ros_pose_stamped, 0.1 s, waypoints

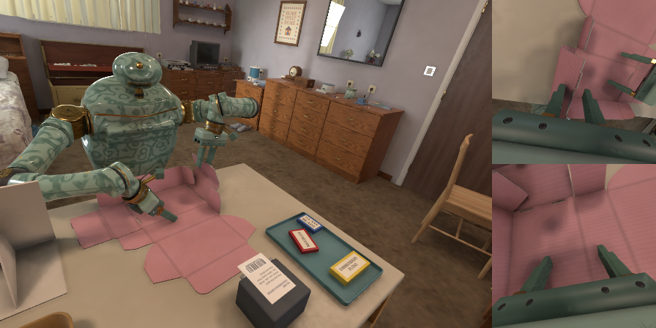R 602 -85 18, -1 66 -75, 100 2 0, 81. L 557 79 130, 0 -24 -97, 8 -97 24, 32. Base. Camera 1230 -381 550, -64 63 -45, 65 75 13
right_pose: {position: {x: 0.6023, y: -0.0845, z: 0.0182}, orientation: {x: -0.655, y: -0.667, z: -0.249, w: 0.254}}
right_gripper: {position: 0.0811}
left_pose: {position: {x: 0.5569, y: 0.0788, z: 0.1295}, orientation: {x: 0.992, y: 0.040, z: -0.003, w: 0.120}}
left_gripper: {position: 0.0319}
base: {forward: 0.0000, left: 0.0000, turn_left: 0.000}

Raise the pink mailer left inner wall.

right_pose: {position: {x: 0.6024, y: -0.0843, z: 0.0084}, orientation: {x: -0.656, y: -0.670, z: -0.244, w: 0.249}}
left_pose: {position: {x: 0.5602, y: 0.0453, z: 0.1338}, orientation: {x: 0.989, y: 0.040, z: -0.006, w: 0.140}}
left_gripper: {position: 0.0243}
base: {forward: 0.0000, left: 0.0001, turn_left: 0.001}
